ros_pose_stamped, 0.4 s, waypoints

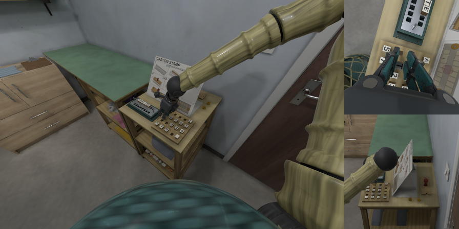R 605 1 89, 25 27 -93, 75 -67 1, 21. Head -5 46. Camera 131 -8 564, 70 -6 -71, -8 -100 0
pose: {position: {x: 0.6055, y: 0.0008, z: 0.0890}, orientation: {x: -0.896, y: -0.402, z: -0.175, w: 0.074}}
gripper: {position: 0.0211}
head: {pan: -0.083, tilt: 0.795}

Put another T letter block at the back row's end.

pose: {position: {x: 0.6707, y: 0.0450, z: 0.1111}, orientation: {x: -0.897, y: -0.398, z: -0.175, w: 0.076}}
gripper: {position: 0.0114}
